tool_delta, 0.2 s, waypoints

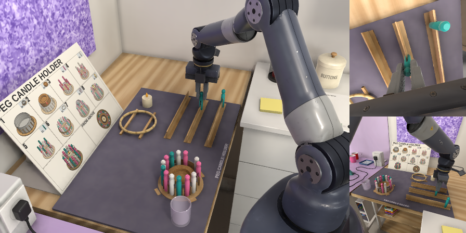R 92 684 1030, 0 100 0, 96 0 -29, 13. Base. Camera 1567, 0 60 80, 100 1 0

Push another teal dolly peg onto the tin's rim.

R500500462500500500497 B500500500
